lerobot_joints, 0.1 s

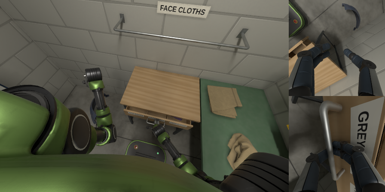R joints -44 -17 92 -2 -67 42, 377 -24 698, 74 9 -67, 67 0 74, 0, tips 0 -7 144, 12 -3 141, -12 -5 141. L joints 26 5 125 -18 -83 -161, 469 461 1002, 11 13 -99, 63 76 17, 34, tips 0 26 146, 12 -25 147, -12 -25 147. Torso joints 649. Base. Head 14 60. Camera 96 17 1638, 49 12 -87, 24 -97 0
{"right_j1.pos": -44.4, "right_j2.pos": -16.6, "right_j3.pos": 92.4, "right_j4.pos": -2.4, "right_j5.pos": -67.5, "right_j6.pos": 41.7, "right_grip.pos": 0, "right_thumb_x.pos": 0.0, "right_thumb_y.pos": -6.7, "right_thumb_z.pos": 143.9, "right_index_x.pos": 11.5, "right_index_y.pos": -2.9, "right_index_z.pos": 141.3, "right_middle_x.pos": -11.5, "right_middle_y.pos": -4.5, "right_middle_z.pos": 141.2, "left_j1.pos": 26.1, "left_j2.pos": 4.7, "left_j3.pos": 125.2, "left_j4.pos": -18.5, "left_j5.pos": -82.9, "left_j6.pos": -161.3, "left_grip.pos": 27, "left_thumb_x.pos": 0.0, "left_thumb_y.pos": 26.3, "left_thumb_z.pos": 145.8, "left_index_x.pos": 11.5, "left_index_y.pos": -24.9, "left_index_z.pos": 146.9, "left_middle_x.pos": -11.5, "left_middle_y.pos": -25.0, "left_middle_z.pos": 146.6, "t1.pos": 649.2, "forward.pos": 0.0, "left.pos": 0.0, "turn_left.pos": 0.0, "pan.pos": 13.9, "tilt.pos": 60.0}

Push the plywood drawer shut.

{"right_j1.pos": -42.5, "right_j2.pos": -15.5, "right_j3.pos": 92.5, "right_j4.pos": -1.7, "right_j5.pos": -68.0, "right_j6.pos": 39.5, "right_grip.pos": 0, "right_thumb_x.pos": 0.0, "right_thumb_y.pos": 17.8, "right_thumb_z.pos": 130.4, "right_index_x.pos": 11.5, "right_index_y.pos": -9.3, "right_index_z.pos": 137.3, "right_middle_x.pos": -11.5, "right_middle_y.pos": -9.7, "right_middle_z.pos": 137.8, "left_j1.pos": 26.0, "left_j2.pos": 4.6, "left_j3.pos": 125.1, "left_j4.pos": -18.5, "left_j5.pos": -82.8, "left_j6.pos": -161.3, "left_grip.pos": 27, "left_thumb_x.pos": 0.0, "left_thumb_y.pos": 26.2, "left_thumb_z.pos": 145.8, "left_index_x.pos": 11.5, "left_index_y.pos": -25.0, "left_index_z.pos": 147.1, "left_middle_x.pos": -11.5, "left_middle_y.pos": -24.7, "left_middle_z.pos": 146.5, "t1.pos": 649.7, "forward.pos": 0.0, "left.pos": 0.0, "turn_left.pos": 0.0, "pan.pos": 14.0, "tilt.pos": 60.0}
